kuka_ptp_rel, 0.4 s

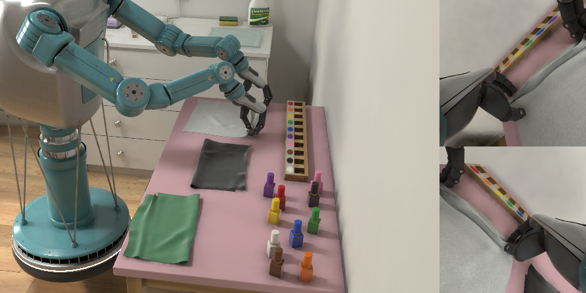R joints 69 9 -50 64 21 -71 40, 695 -91 775, 1 0 -100, 100 1 1, 0, tips 18 41 122, 21 53 125, 4 44 124. L joints 65 9 -45 68 17 -74 39, 688 101 775, 0 0 -100, -100 -1 0, 42, tips 15 -19 124, 21 -75 126, 4 -75 126. Torso joints 199. Base. Camera 761 -1538 1560, -10 86 -51, 99 13 3

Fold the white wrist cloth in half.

L: PTP_REL {A1 0.12, A2 -0.09, A3 0.02, A4 -0.32, A5 0.03, A6 0.15, A7 -0.10}
L: GRIP(26.1)
L: SET_thumb({thumb_x 0.1, thumb_y -7.0, thumb_z -0.6})
L: SET_index({index_x 0.1, index_y 10.4, index_z 0.2})
L: SET_middle({middle_x -0.4, middle_y 9.4, middle_z 0.5})
